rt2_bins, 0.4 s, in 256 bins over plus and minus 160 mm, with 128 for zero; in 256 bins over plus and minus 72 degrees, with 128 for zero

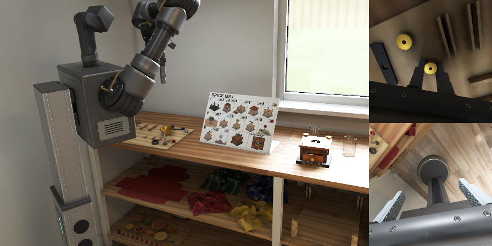R 317 -19 468, 0 0 -100, 0 -100 0, 110. L 405 657 23, 0 0 -100, 100 -9 0, 23. Base. Camera -340 -1309 755, 49 81 -33, 84 -54 -6

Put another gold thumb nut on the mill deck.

0 128 128 128 128 128 128 0 137 120 159 128 128 134 254 128 128 128
